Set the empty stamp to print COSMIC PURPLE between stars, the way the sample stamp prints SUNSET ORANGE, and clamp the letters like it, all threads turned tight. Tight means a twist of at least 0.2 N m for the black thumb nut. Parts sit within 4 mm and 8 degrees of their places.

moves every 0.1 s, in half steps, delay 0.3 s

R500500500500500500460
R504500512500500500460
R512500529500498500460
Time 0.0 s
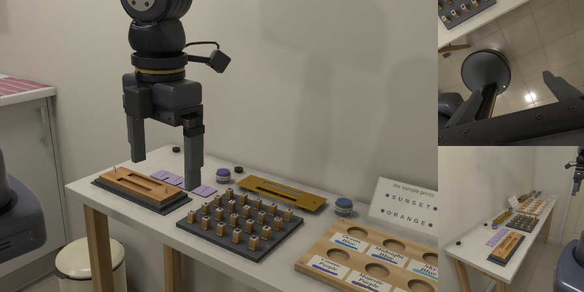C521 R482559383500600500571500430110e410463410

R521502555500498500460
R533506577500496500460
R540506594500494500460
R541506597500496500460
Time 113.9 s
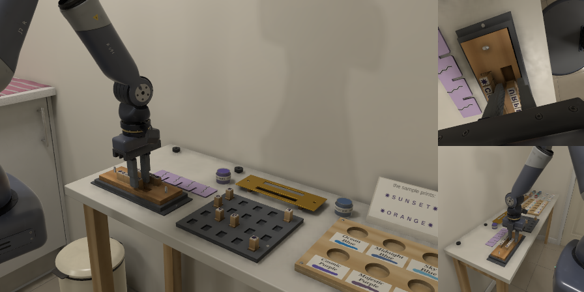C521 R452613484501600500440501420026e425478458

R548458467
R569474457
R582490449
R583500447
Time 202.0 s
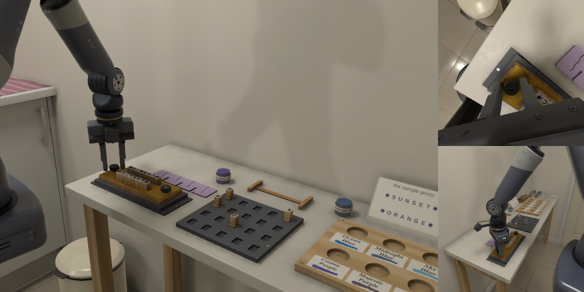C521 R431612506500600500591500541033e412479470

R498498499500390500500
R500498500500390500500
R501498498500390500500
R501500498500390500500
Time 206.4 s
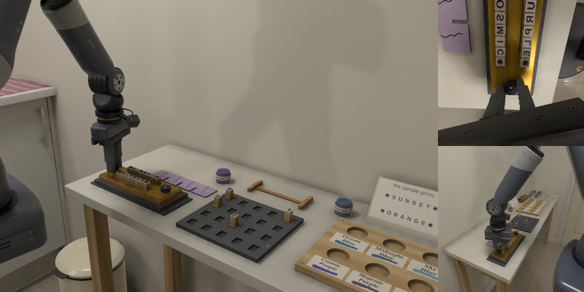C521 R431612505500600499466500406023e413479470

R499500502501592498500
R499500502503606499500
R499500502503606499500
R499500502502606501500
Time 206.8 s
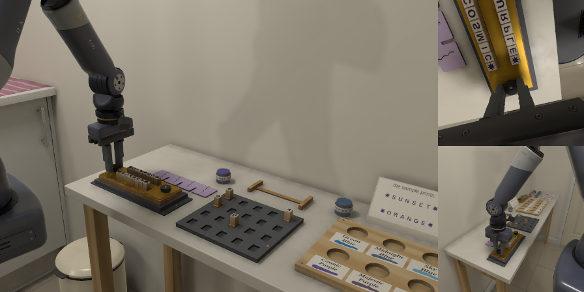C521 R431612505500600499442499419023e413479470

R499500502502600501500
R499500502501564498500
hold
R499498502502504501500
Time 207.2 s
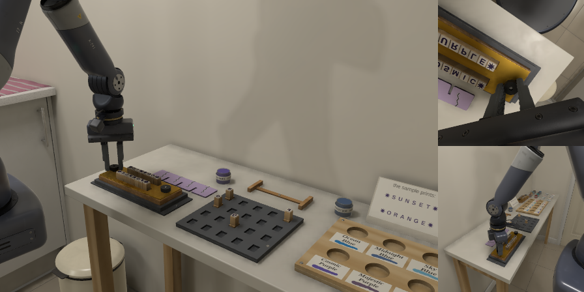C521 R431612505500600499400500492023e413479470

R499498502502500501500
hold
R498500499500500500500
hold
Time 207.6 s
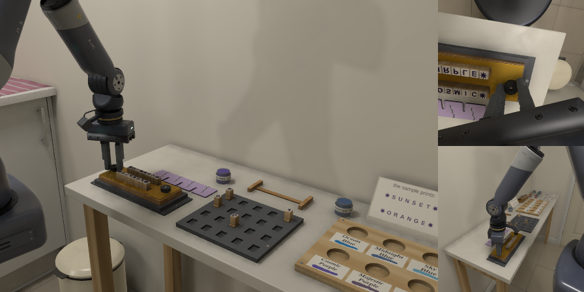C521 R431613505500600499402500521023e413479470

hold
hold
R500498500500498500510
hold
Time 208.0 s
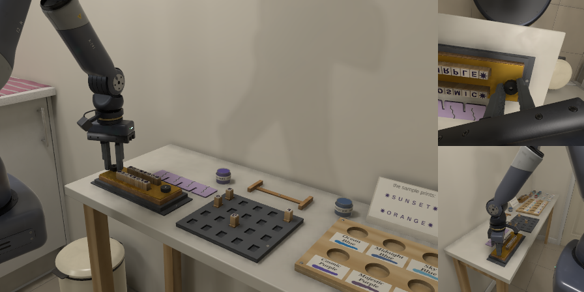C521 R431613505500600499402500521023e413479470

hold
R499500497
R499500497500496500500
R499500497502462501500
R500498500502420501500
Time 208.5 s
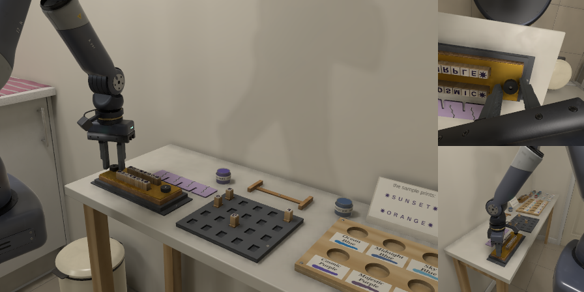C521 R431612505500600499402500521033e412479470

R500498500500396500500
R500498500500392500500
R501500498500392500500
R501500498500390500500
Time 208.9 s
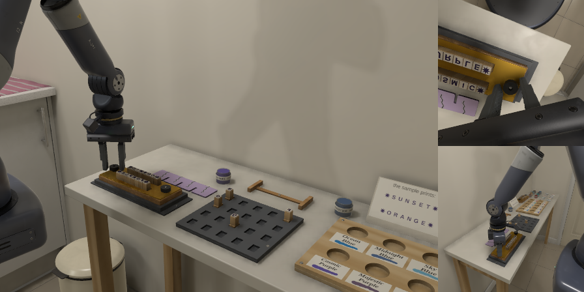C521 R431613505500600500400500491033e413479470

R499500497500392500500
R499498497500390500500
R499498497500388500500
R501498498500388500500
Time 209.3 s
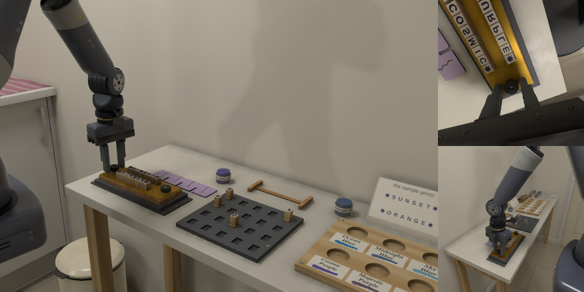C521 R431613506500600500438500422033e413479470

R501500498500390500500
R501500498500392500500
R499500497500392500500
R498498499500390500500
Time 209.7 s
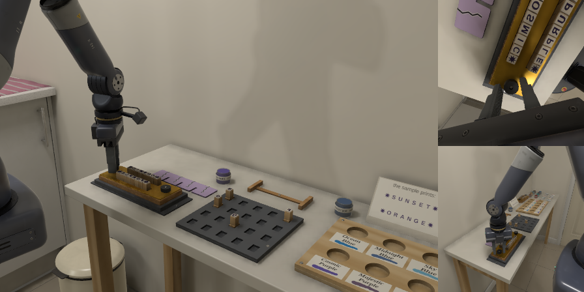C521 R431612505500600500506500400033e412479470

R498498499498392499500
R501498498498390499500
R501500498500388500500
R501500498500388500500
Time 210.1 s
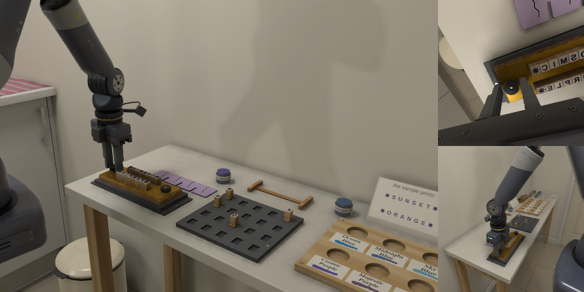C521 R431613505500600501576500435033e413479470

R499498497500390500500
R499498497500392500500
R499498497500392500500
R498500499498390499500
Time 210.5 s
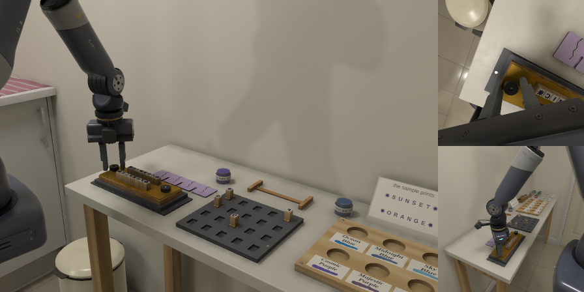C521 R431613506500600500598500522033e413479470

R500500500498392499500
R501500498500390500500
R501498498500392500500
R501498498500390500500
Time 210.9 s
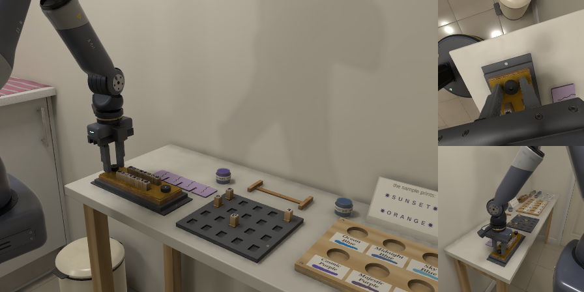C521 R431612505500600500551500586033e412479470

R500498500500392500500
R499498497500394500500
R499498497500426500500
R499500497500470500500
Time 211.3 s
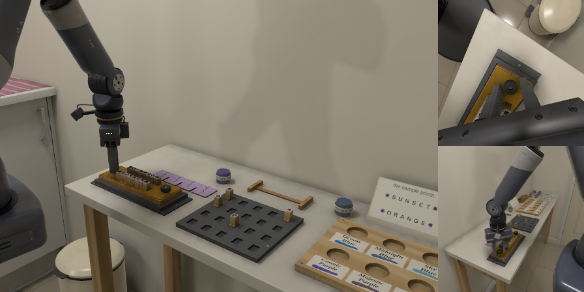C521 R431613506500600500471500596033e413479470

hold
hold
R501498498500502500487
R501498498500506500500
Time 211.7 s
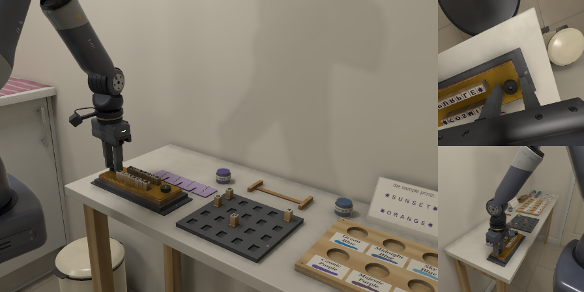C521 R431612505500600500427500568033e413479470

R500498500500512500500
R498500499502524501500
R498500499502556501500
R500500500500590500500
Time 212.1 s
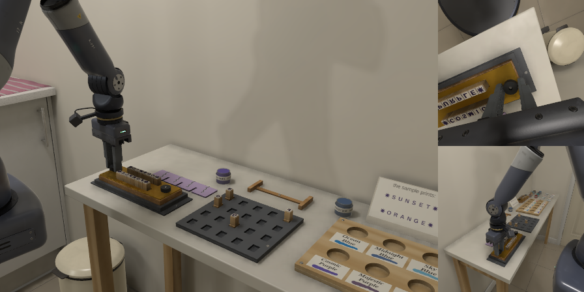C521 R431613505500600500428500569026e413479470

R500500500500606500500
R500498500500608500500
R500498500500610500500
R500500500501608498500
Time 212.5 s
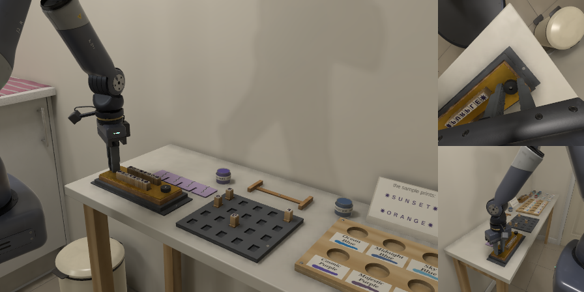C521 R431613505500600500461500592024e413479470

R500500500501606498500
R500500500502604501500
R500498500502578501500
R500498500500552500500
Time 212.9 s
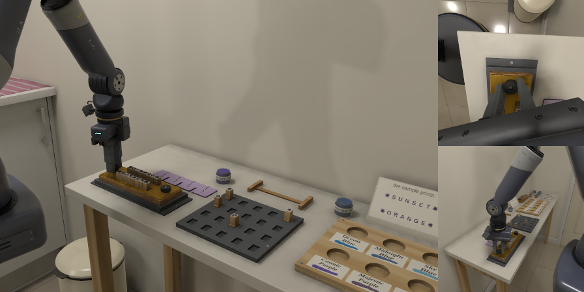C521 R431613505500600500539500592024e413479470

R500498500500538500500
R500498500501536498500
R500498500501534498500
R499500497500540500500
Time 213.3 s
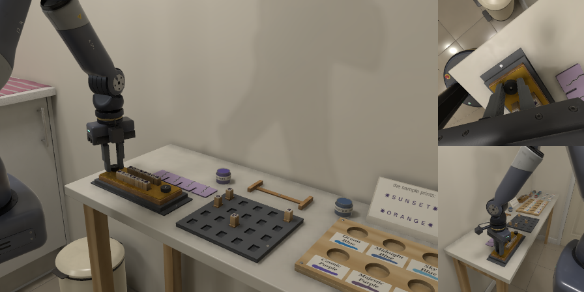C521 R431613505500600500584500554024e413479470

R499500497502564501500
R499500497502590501500
R499500497500604500500
R499500497500606500500
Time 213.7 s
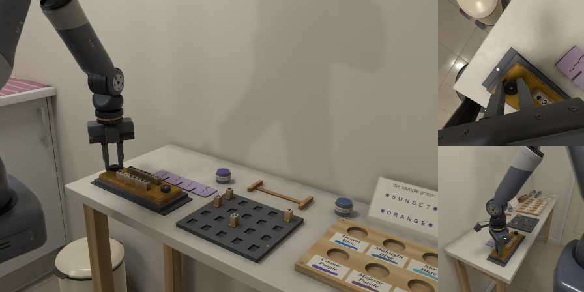C521 R431613506500600500595500533023e412479470

R499500497500606500500
R497500498500604500500
R497500498500580500500
R497500498502550501500
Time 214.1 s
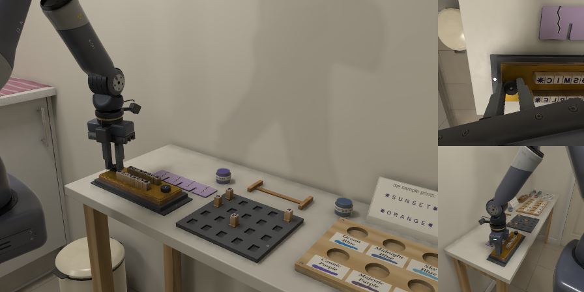C521 R431613506500600500594500466023e413479470

R498500499502538501500
R498498499500536500500
R498498499500536500500
R498500499500540500500
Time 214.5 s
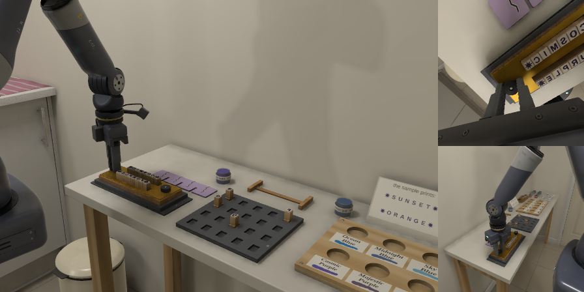C521 R431613505500600500551500414023e413479470

R498500499502564501500
R497500501502592501500
R497500501500604500500
R497500501500608500500
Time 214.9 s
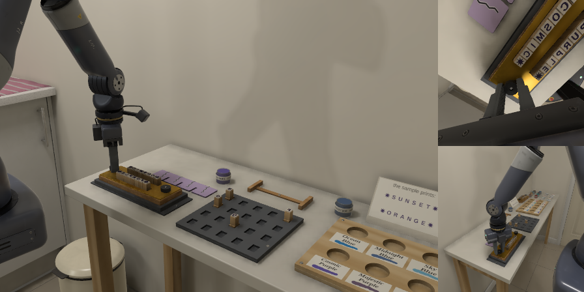C521 R431613505501600500525499403023e413479470

R497500501502606501500
R497500501503606499500
R497498501503608499500
R497498501502608501500
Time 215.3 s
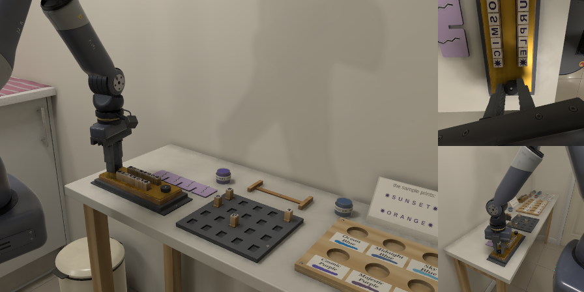C521 R431613505500600499453499412023e413479470

R499498502502606501500
R499498502500602500500
R499498502500562500500
R499498502503522499500
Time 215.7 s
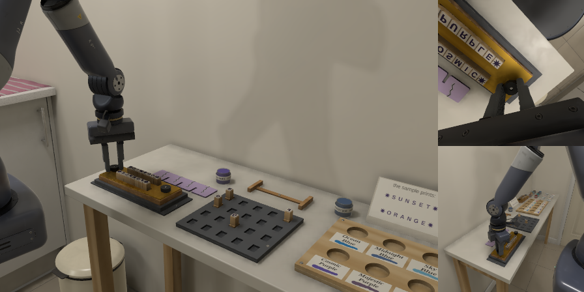C521 R431613505500600499404500471023e413479470

hold
hold
R499498502500498500510
hold
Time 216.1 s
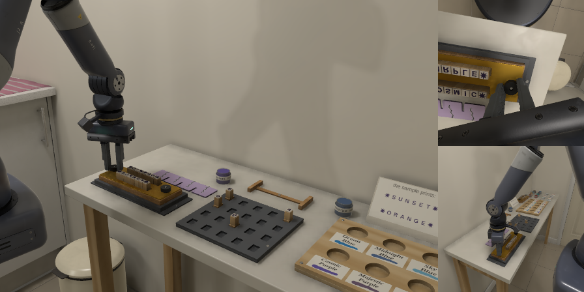C521 R431613505500600499402500520023e413479470

hold
hold
R501500498502492501500
R501500498500456500500
